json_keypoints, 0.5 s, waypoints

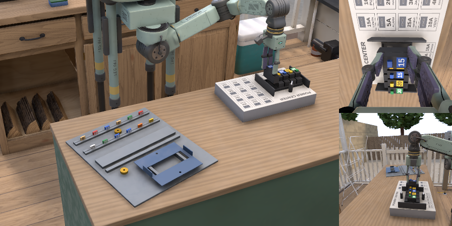R 564 369 1009, 5 1 -100, -100 0 -5, 44. Base. Camera 2031 -745 2005, -75 34 -56, 41 91 2
{"arm": {"points": [558.3, 368.1, 1129.3, 596.1, 368.8, 1011.0, 532.0, 368.7, 1007.9]}, "base": [0.0, 0.0, 0.000]}

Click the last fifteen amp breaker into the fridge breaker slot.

{"arm": {"points": [558.5, 366.4, 1110.0, 591.7, 367.3, 991.5, 537.0, 367.2, 988.8]}, "base": [-0.1, 0.0, 0.000]}
